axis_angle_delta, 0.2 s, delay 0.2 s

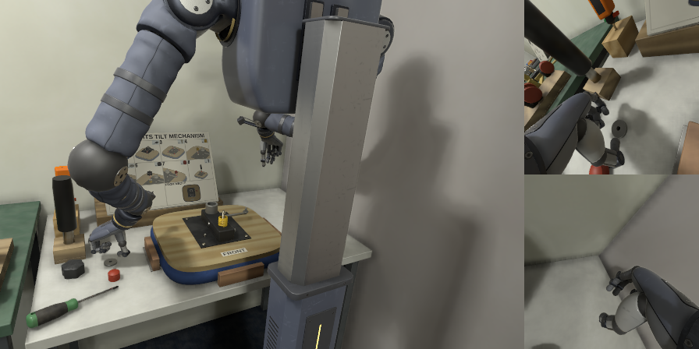R 531 -244 221, 0 0 -100, 58 -82 0, 41, tips 15 19 124, 24 75 125, 6 75 125, -10 40 66, -22 39 59. L 340 371 27, 0 -1 -100, -60 -80 1, 29, tips 16 -17 107, 16 -78 107, 6 -44 74, -10 -40 66, -21 -39 60. Base. Camera -580 408 589, 82 -47 -31, -47 -88 8

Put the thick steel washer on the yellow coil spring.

right position: 0.0 0.0 0.0; rotation: -0.01 0.01 -1.00 0.5; gripper: 4.0; thumb: 0.0 0.1 0.0; middle: 0.0 0.0 0.0; ring: 0.0 0.0 -0.1; little: 0.0 0.0 0.0
left position: 0.0 0.0 -2.5; rotation: 0.88 -0.17 -0.44 0.1; gripper: 2.9; thumb: 0.0 0.0 0.0; index: 0.0 0.0 0.0; middle: 0.0 0.0 0.0; ring: 0.0 0.0 -0.1; little: 0.0 0.0 0.0
base: 0.0 0.0 0.0
